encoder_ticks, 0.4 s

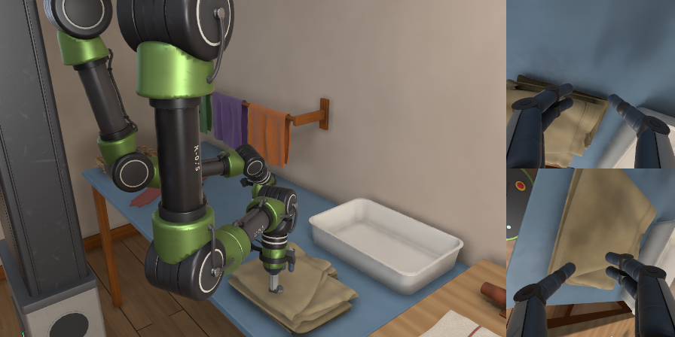R joints -26 -11 99 -1 -101 -5, 398 -66 127, 40 24 -88, 76 46 47, 43, tips 0 -31 145, 12 30 147, -12 29 147. L joints -6 3 84 -17 -50 -153, 545 201 127, 0 0 -100, 97 26 0, 50, tips 0 34 145, 12 -33 147, -12 -33 146. Torso joints 837. Base. Camera -213 -790 811, 54 75 -38, 80 -60 -3
1756,1928,3176,2033,905,1987,43,0,-31,145,12,30,147,-12,29,147,1984,2083,3003,1854,1478,307,50,0,34,145,12,-33,147,-12,-33,146,837,0,0,2048

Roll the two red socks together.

1747,1931,3174,2032,902,1996,43,0,-31,145,12,30,147,-12,30,147,1992,2082,3002,1861,1482,299,50,0,34,145,12,-33,146,-12,-33,146,837,0,25,2048
